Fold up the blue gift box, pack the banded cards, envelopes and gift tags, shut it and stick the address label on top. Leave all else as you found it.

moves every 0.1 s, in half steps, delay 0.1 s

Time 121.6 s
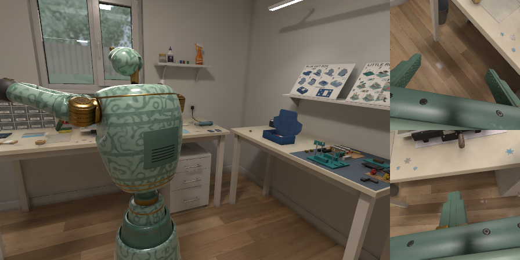C514 R378572589465571562587500549000e438522614 L322572535437571532544500590110e307516466

B511514488
B514517486
B515519483
B517522481
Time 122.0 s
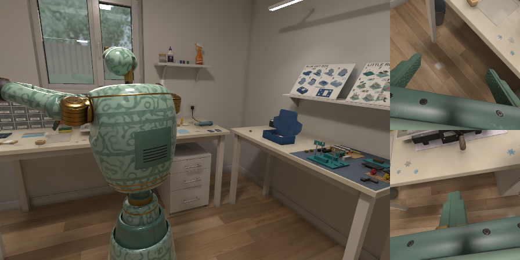C514 R374572590467571563589500546000e435522613 L315572538438571534548500588110e299516470

B519525478
B521527476
B523529475
B525531474
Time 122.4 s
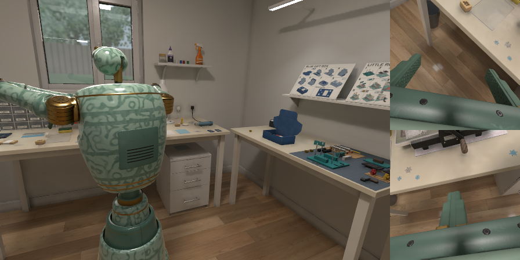C514 R367572593472571565592500540000e430522612 L305572545440571538554500584110e286516478

B526532472
B527533470
B528535469
B529536469
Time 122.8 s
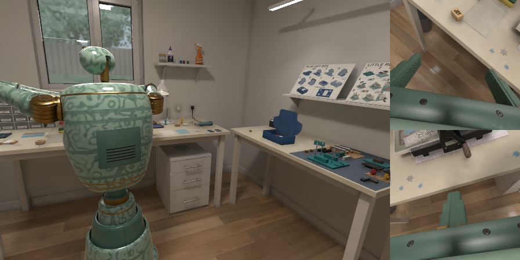C514 R358572598477571567595500532000e422522611 L293572555444571543561500580110e268516490

B529536469
B529537468
B530537467
B530537468
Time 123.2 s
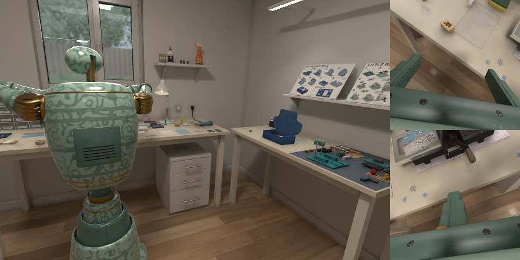C514 R349572604484571569597500523000e414522611 L280572568448571548568500573110e249516505

B529536469
B528536469
B528535469
B527533470
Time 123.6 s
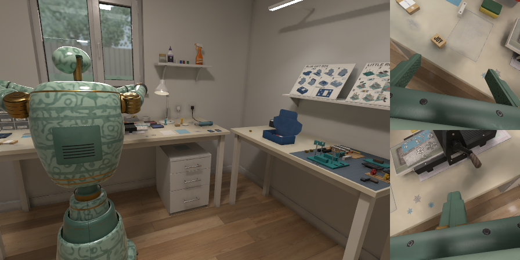C514 R340572611491571570599500513000e406522611 L268572581453571553575500567110e231516521

B526532472
B524530474
B522529475
B521527477
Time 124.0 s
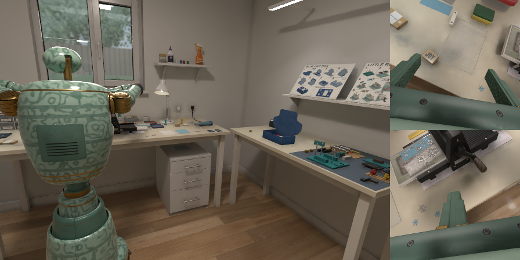C514 R333572617496571571600500505000e399522613 L259572594458571556580500560110e217516538

B519524479
B517521481
B515519483
B513517486
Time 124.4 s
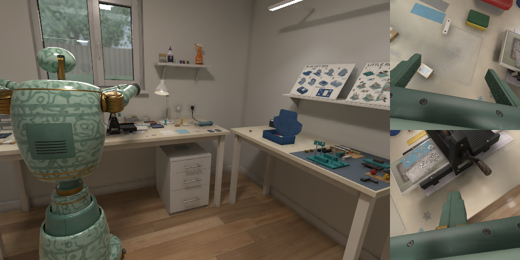C514 R328572622501571571600500499000e393522614 L253572604461571559583500555110e207516551

B511514489
B508510491
B505507493
B503504496
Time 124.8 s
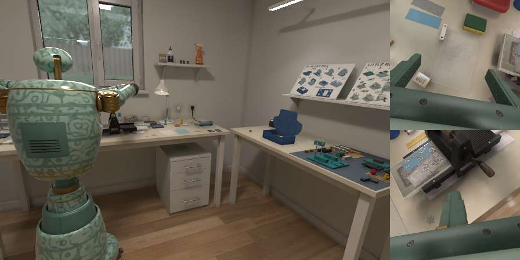C514 R326572625503571571600500496000e390522615 L249572609463571560585500553110e202516559

hold
hold
hold
L473506489492504497500
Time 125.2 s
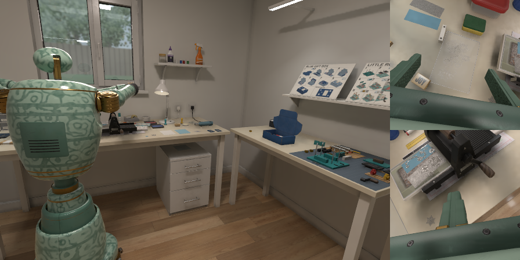C514 R326572626503571571600500495000e390522615 L249572610463571560585500552110e201516560

L440516480482510494500
L411526469473516489500
L395530462467518487500
L388530459467520487500
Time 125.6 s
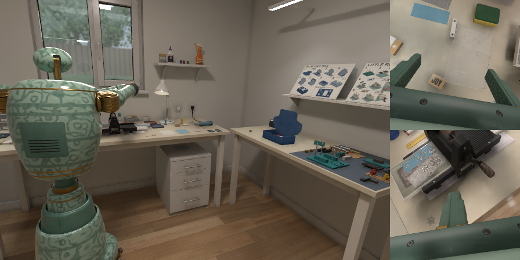C514 R326572626503571571600500495000e390522615 L235576605472581552589502545110e190524544

L387528461467520489500
L387528461465520489500
L388528459465522489500
L386528459465522489500
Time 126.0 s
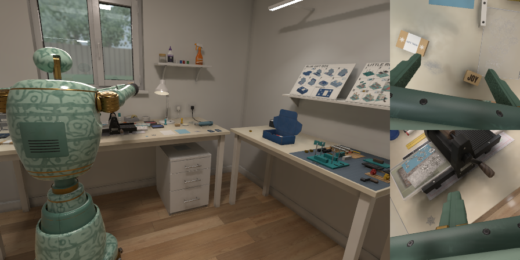C514 R326572626503571571600500495000e390522615 L211583597487594532595503531110e184532517

L390528459467520489500
L411522467473516491500
L436514476478512494500
L465506487488506499500
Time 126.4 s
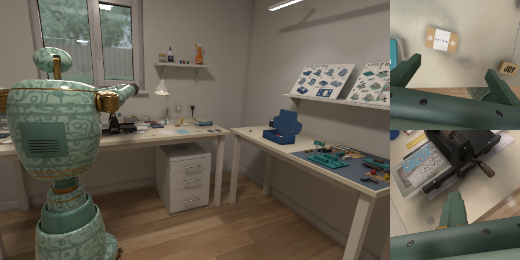C514 R326572626503571571600500495000e390522615 L190588589499599512598499517110e184534510

hold
hold
hold
hold
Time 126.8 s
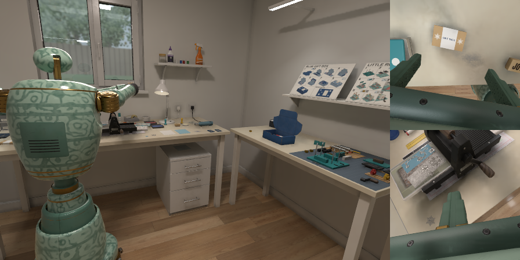C514 R326572626503571571600500495000e390522615 L187589588499600509599500516110e184534510

L493520505498500500500
L487546513494500499500
L480568518492500499500
L476582520490498499500e501504550
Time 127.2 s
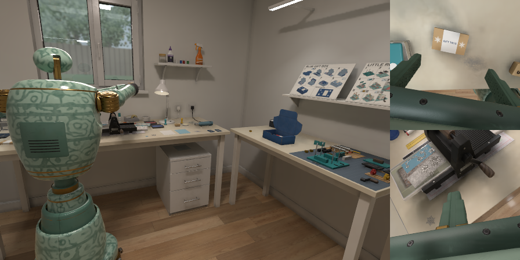C514 R326572625503571571600500495000e390522615 L185595590499600506599500516110e183534513

L478588516492498499500e503508551
L483586512494500499500e504512543
L491574505e503514530
L498554502500500502471
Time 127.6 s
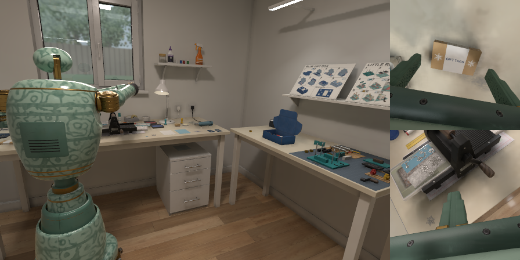C514 R326572626503571571600500495000e390522615 L181612593501600500599499516110e184536523

L500526498
L500508498
hold
R500500500500500500510 L500496500
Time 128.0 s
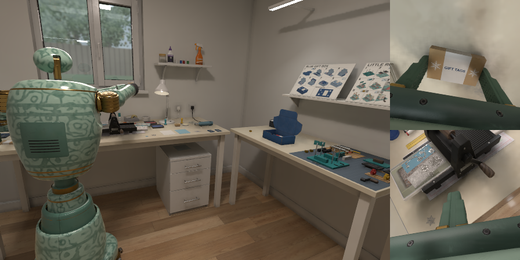C514 R326572625503571571600500495000e390522615 L181619593500600500599500516084e184538526

R502500504496494498506 L502470500500500500496
R505498509492488495500 L502438500
R509498511488482495500 L510410501
R509496515486478495510 L522398504
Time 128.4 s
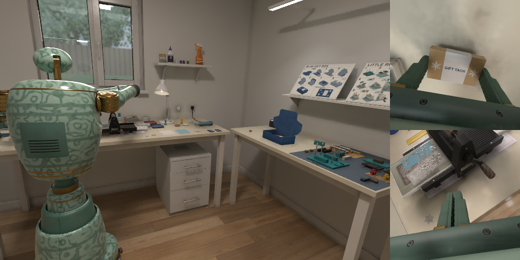C514 R326572627501573568600498501002e392524615 L181610593500600500599500516083e184536524

R510498517487476493500 L553412511500498500500
R510498517487476493504 L585436518
R509498515487476493500 L606458523
R509496515485476492505 L614470525e508476545
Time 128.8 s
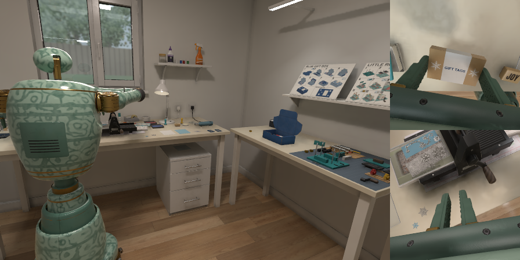C514 R328571630493580559598494519016e401531614 L194594596499600501598501517083e184533523

R509496515485476492500e525526492 L614474525
R511498515487476493504 L614474523500498498500
R511498515487476493500 L616474524
R511496515487476493505 L616474524
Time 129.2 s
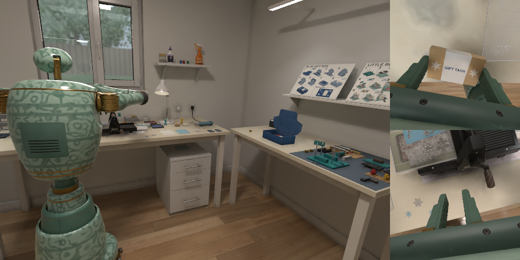C514 R330571634488587549592492538025e407536612 L218588601499600500598501518083e186528534

R509498513485476492500 L614474523
R511498513485476492504 L614474525500498498500
R511496515485476492500 L614474525
R511496515487476493505 L614474523
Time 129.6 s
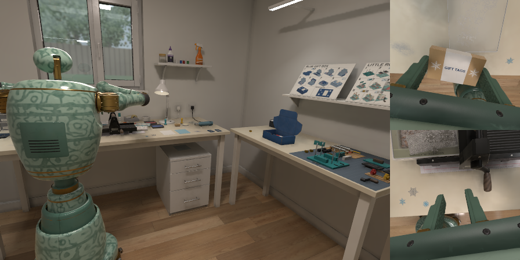C514 R332570637485592536583492554034e410538611 L243583607500600500598500519083e193522550

R511496513487476493500 L612472523
R511496513485476492504 L612474523
R511496513485476492500 L614474525500498500500
R511496515487476493505 L614474525
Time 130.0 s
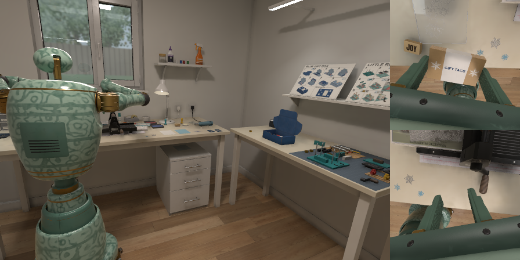C514 R334569640485596523572495569043e410538611 L267578612500600500598500519083e207515567

R513496513487476493500 L612472523
R511494511487476493500 L608474523502500498500
R509494511489482493500 L589478519
R507496509492488495500 L565484512
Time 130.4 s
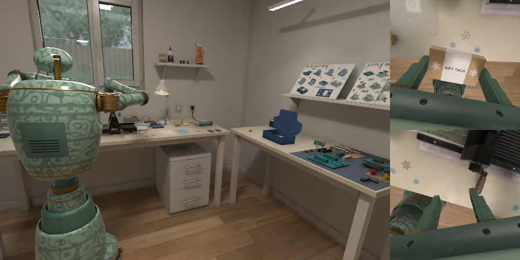C514 R336568643487599510558499581048e408537612 L291572617499600500598501520083e227509579

R502498502496492498500 L533492507
R500498498500498500503
R500498498500500500500
hold
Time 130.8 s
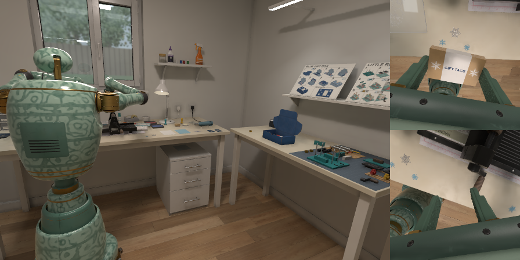C514 R337568644488599507555500584051e406536612 L297571618500600500598500520083e234507582

R500500500
hold
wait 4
R498498498
hold
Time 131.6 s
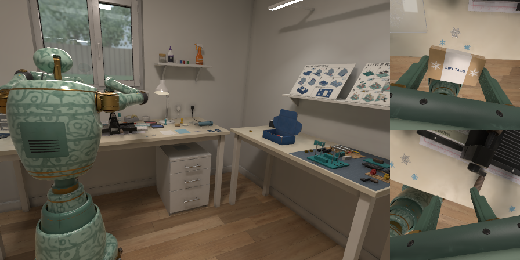C514 R337568644488599507554501584051e406536612 L297571618500600500598500520083e234507582

hold
hold
B500498499
B502493495
B503485489
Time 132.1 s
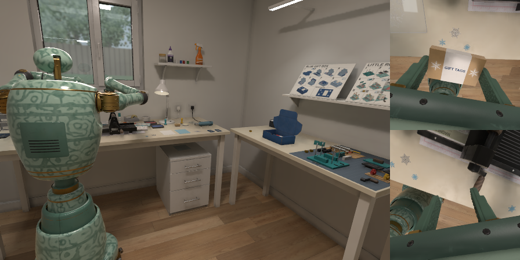C514 R337568644488599507555501584051e407536612 L297571618500600500598500520083e234507582

B504476483
R506500501500500500500 B506468478
B507460474
B508454469
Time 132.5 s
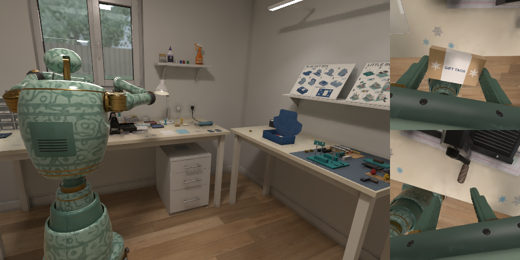C514 R355568648489599508559500581051e420536612 L314571624500600500599500515083e247507590

B509448465
L504498498 B510442461
B510437458
B510434455
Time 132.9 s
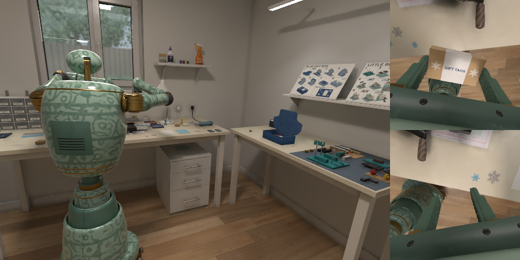C514 R392568652490599509567500574051e451536609 L349571633500600500600500504083e276507605

B510432454
B511431453
B511430453
R500500498 B511430453
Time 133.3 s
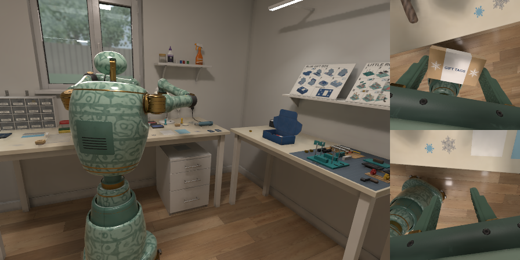C514 R440568650491599510577500564051e491536600 L394571637500600500600500490083e318507620

B511432454
B510434455
B510438458
B509443461
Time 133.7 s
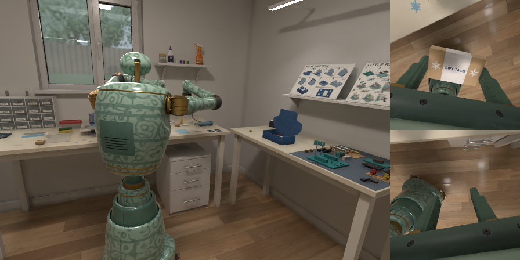C514 R486568643492599511585501553051e531536586 L439571636500600500597500477083e362507630

B509448465
B508454469
B507461474
B505469478
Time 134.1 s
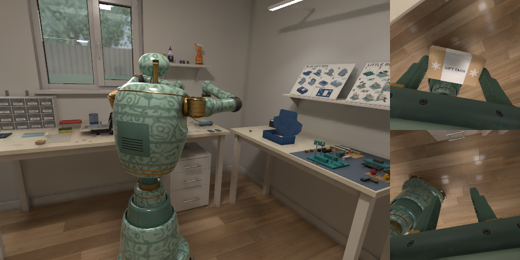C514 R520568633493599512590501544051e560536571 L472571631500600500594500467083e396507633

B504476484
B503484490
B502493495
hold
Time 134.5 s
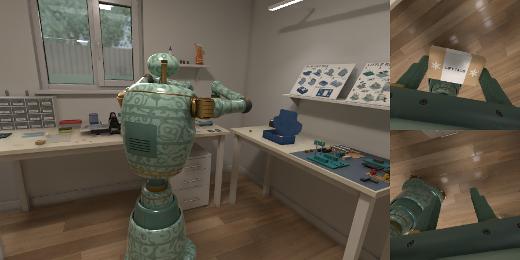C514 R533568628494599513592501540051e573536563 L486571628500600500593500463083e413507633

B501500499
B502500498
B504500497
B505500496
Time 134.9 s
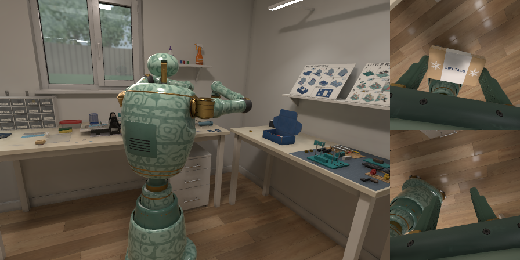C514 R534568628494599513592500540051e573536563 L486571629500600500593500462083e414507633

B506499496
B506499495
B507500494
B509500492
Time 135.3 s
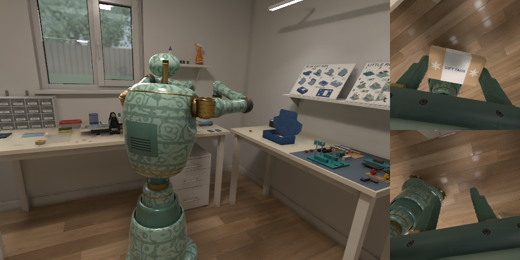C514 R536568629494599513592500538051e575536563 L489571630500600500592500461083e416507636

B510499492
B511499491
B511499490
B512499489
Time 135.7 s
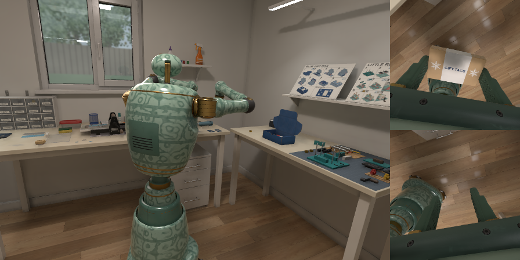C514 R541568631495599513593500536051e578536564 L494571633500600500591500459083e421507640

B513499489
B515499488
B516499487
B516499486
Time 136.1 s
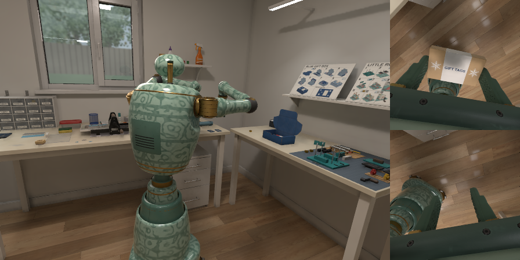C514 R547568633495599513595500533051e582536564 L500571637500600500590500456083e427507646

B517498485
B518498485
B519498484
B519499484
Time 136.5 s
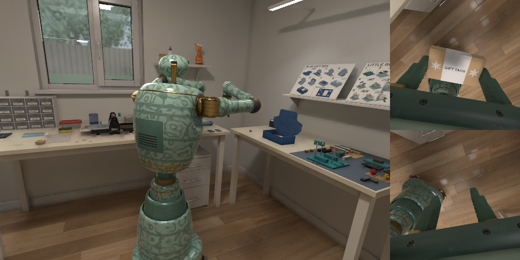C514 R556568635496599513596500528051e587536565 L509571641500600500588500452083e436507653

B520499483
B521498483
B521498482
B522498481
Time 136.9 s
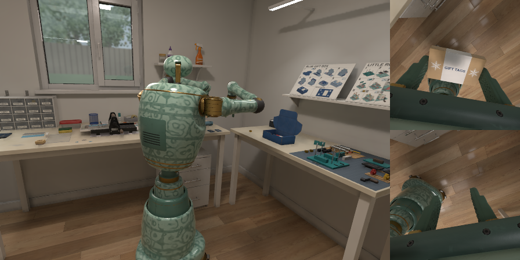C514 R565568637496599513597500523051e593536566 L519571646500600500585500447083e447507662

B523498480
B523498481
B523498480
B524498480
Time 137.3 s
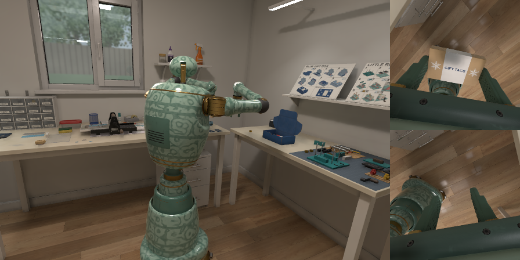C514 R576568638497599513598500518051e600536566 L530571650500600500582500442083e459507670

B525498479
B525498479
B525498479
B525497478
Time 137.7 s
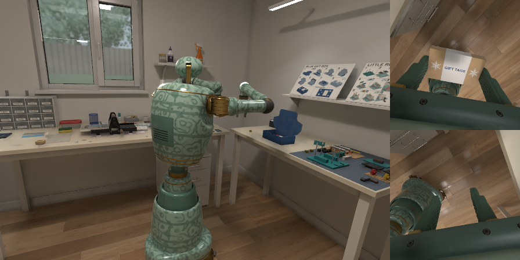C514 R589568640498599514599500512051e607536566 L543571654500600500578500437083e474507678

B526497478
B526498478
B526498478
B526498478
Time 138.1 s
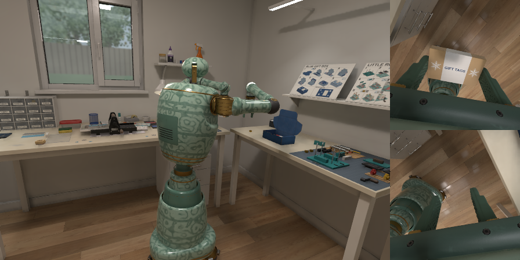C514 R601568640499599514600500505051e615536565 L557571657500600500574500432083e489507686

B526497478
B526497477
B526498477
B527498478
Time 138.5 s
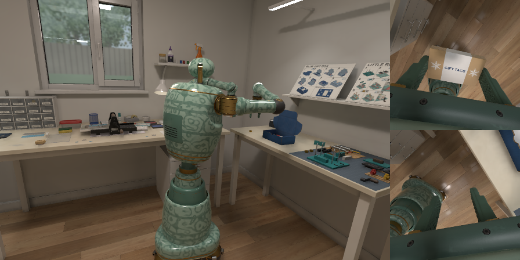C514 R614568639500599514600500498051e623536563 L571571659500600500569500428083e505507693

B527498478
B526498478
B525498478
B525497478
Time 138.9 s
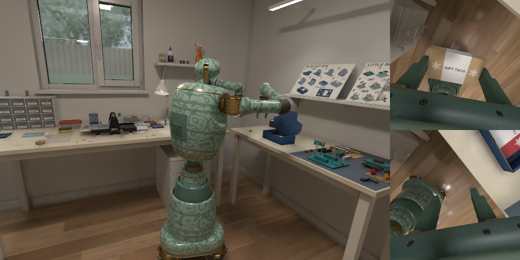C514 R627568638501599514600500492051e631536562 L585571661500600500564500423083e522507699

B526497479
B525498479
B525498479
B524498479
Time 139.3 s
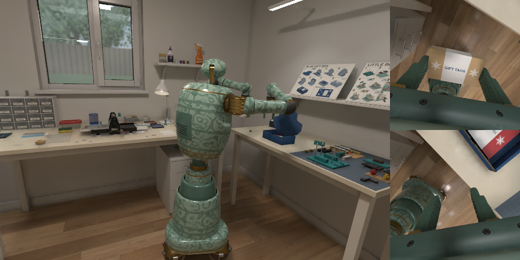C514 R639568636502599514599501485051e638536560 L599571661500600500559500419083e538507703

B524498480
B523498480
B523498481
B522498481
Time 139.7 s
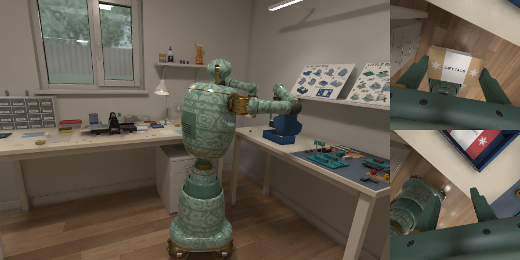C514 R651568633502599514598500479051e645536557 L612571661500600500554500416083e554507706

B522498481
B521498482
B520498483
B520498484
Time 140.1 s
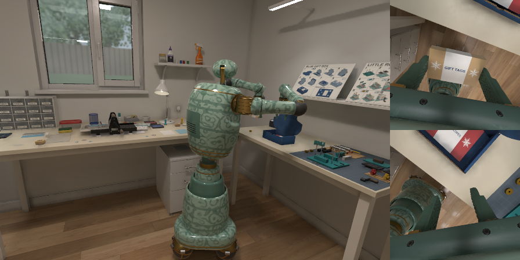C514 R661568630503599513597500474051e651536554 L624571660500600500549500413083e569507708

B519499484
B518499484
B517499485
B517498486
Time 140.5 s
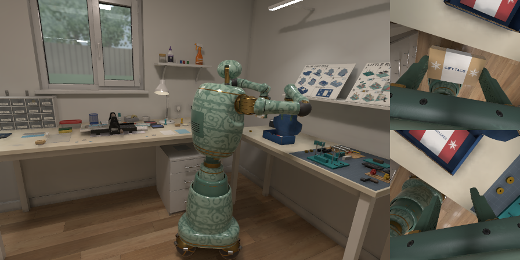C514 R669568627504599513595500469051e656536552 L634571659500600500545500411083e581507710

B516498487
B515499487
B514499488
B513499489
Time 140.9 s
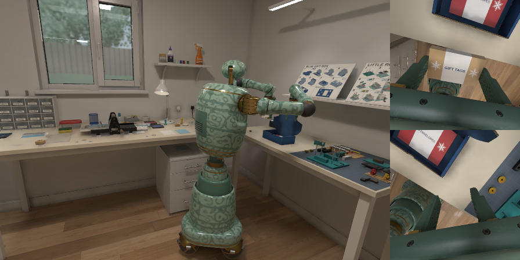C514 R677568624504599513594500466051e660536549 L643571657500600500541500409083e592507710

B512499490
B511499490
B510499491
B509499492
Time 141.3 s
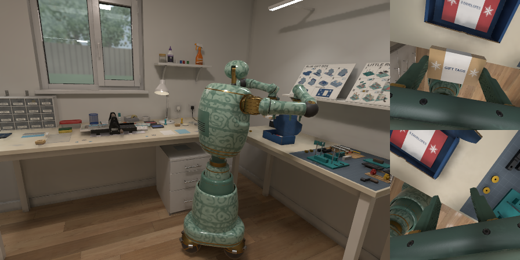C514 R682568621505599513593500463051e663536547 L649571656500600500539500408083e600507710

B509500493
B508500494
B506500495
B505499496
